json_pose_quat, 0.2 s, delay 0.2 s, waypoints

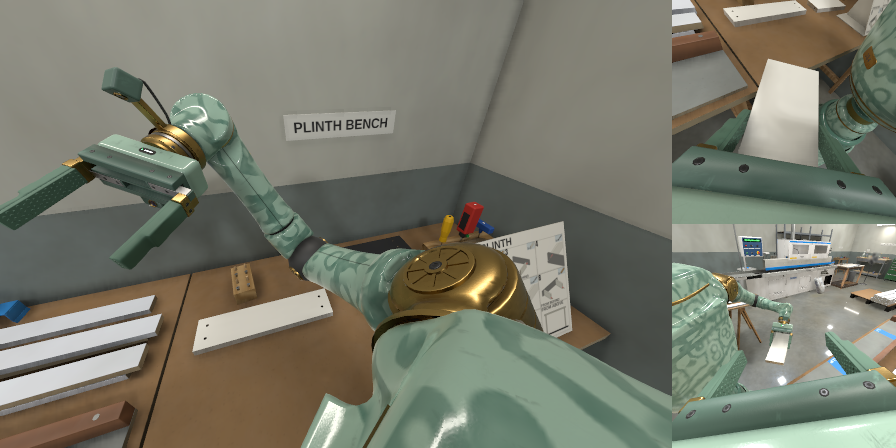R 407 -120 454, -18 94 -28, 94 25 24, 110. L 324 214 129, 0 -76 -64, -100 -1 0, 90. Base. Head -63 33. Camera 105 -79 579, 38 -75 -55, -89 -45 0
{"right": {"position": [0.407, -0.120, 0.454], "rotation": [0.409, -0.426, -0.679, -0.437], "gripper": 0.110}, "left": {"position": [0.324, 0.214, 0.129], "rotation": [0.298, 0.643, -0.639, 0.298], "gripper": 0.090}, "base": [0.000, 0.000, 0.000], "head": [-1.101, 0.579]}

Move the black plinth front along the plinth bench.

{"right": {"position": [0.383, -0.131, 0.459], "rotation": [0.465, -0.419, -0.663, -0.411]}, "left": {"position": [0.324, 0.214, 0.130], "rotation": [0.297, 0.642, -0.640, 0.301], "gripper": 0.079}, "base": [0.000, 0.000, 0.001], "head": [-1.088, 0.581]}
